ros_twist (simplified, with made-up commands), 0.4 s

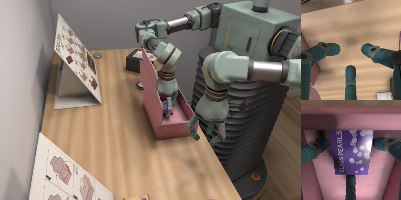R 476 -5 18, 0 0 -100, -66 75 0, 76, tips 0 -46 147, 40 23 147, -40 23 146. L 533 288 124, 0 0 -100, 1 100 0, 38, tips 0 27 147, 24 -14 147, -23 -14 147. Base. Camera 1026 695 675, -46 -68 -57, -84 54 4

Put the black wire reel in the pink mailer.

right_twist: {linear: {x: -0.001, y: -0.001, z: 0.148}, angular: {x: 0.00, y: 0.00, z: 0.00}}
right_gripper: {position: 0.076}
right_thumb: {thumb_x: 0.000, thumb_y: 0.000, thumb_z: 0.000}
right_index: {index_x: 0.000, index_y: 0.000, index_z: 0.000}
right_middle: {middle_x: 0.000, middle_y: 0.000, middle_z: 0.000}
left_twist: {linear: {x: 0.000, y: 0.000, z: 0.000}, angular: {x: 0.00, y: 0.00, z: 0.00}}
left_gripper: {position: 0.038}
left_thumb: {thumb_x: 0.000, thumb_y: 0.000, thumb_z: 0.000}
left_index: {index_x: 0.000, index_y: 0.000, index_z: 0.000}
left_middle: {middle_x: 0.000, middle_y: 0.000, middle_z: 0.000}
cmd_vel: {linear: {x: 0.000, y: 0.000}, angular: {z: 0.000}}
